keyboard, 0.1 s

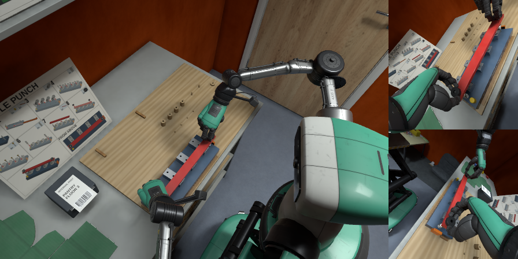R 134 850 554, 0 100 0, -55 0 -83, 21, tips 14 28 124, 23 64 125, 6 63 125, -10 40 59, -21 40 54. L -39 849 298, -1 100 0, 41 0 -91, 20, tips 15 -29 124, 25 -64 126, 6 -64 125, -10 -41 58, -21 -40 53. Base. Camera 1813, 7 83 56, 100 -8 0

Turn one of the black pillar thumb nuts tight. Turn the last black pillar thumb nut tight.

R> a1 e9 x15 L> e9 x15 little -1 -2 -1
